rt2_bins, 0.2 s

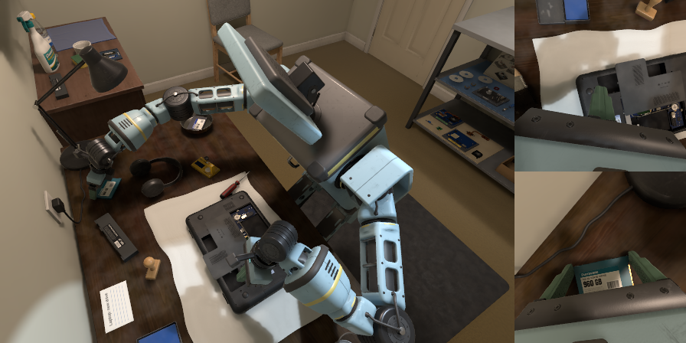R 744 -418 19, 31 -25 -92, -60 -80 1, 99. L 478 215 130, 37 -19 -91, -42 -91 1, 0. Base. Camera 620 496 923, -36 -55 -75, -85 53 2

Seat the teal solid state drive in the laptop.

0 128 128 147 128 128 130 49 128 128 128 128 128 128 255 128 128 128
